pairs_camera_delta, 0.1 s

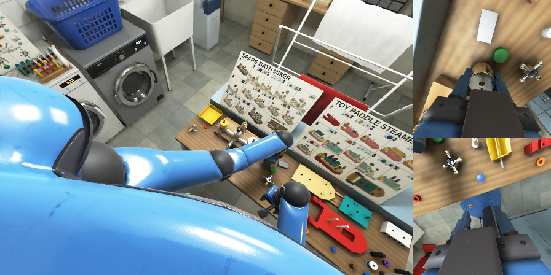R 257 271 694, 0 47 88, 66 66 -36, 56. L 307 113 884, 0 47 88, -31 84 -45, 51. Base. Camera 868, 0 -47 -88

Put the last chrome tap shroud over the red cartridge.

R: position x=+10 y=-15 z=+24 rotation rx=+0.0 ry=+3.5 rz=+6.6 | L: position x=-2 y=-17 z=-28 grip=-6 | base forward=+0 left=+0 turn_left=+0.0
